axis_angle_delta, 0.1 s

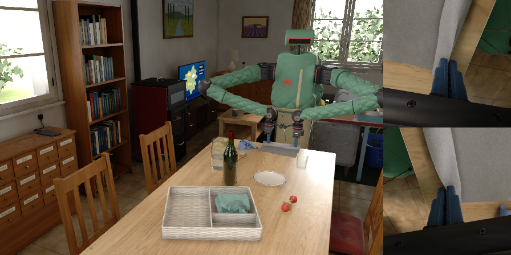R 475 -91 39, -9 0 -100, 99 5 -9, 2. L 467 95 39, -9 -1 -100, -99 -4 9, 2. Base. Camera 2655 321 811, -87 -40 -30, -42 91 0

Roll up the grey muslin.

right position: 1.2 0.1 0.3; rotation: -0.06 1.00 0.01 6.4; gripper: 0.0
left position: 1.1 0.1 0.4; rotation: 0.00 1.00 0.00 6.4; gripper: 0.0
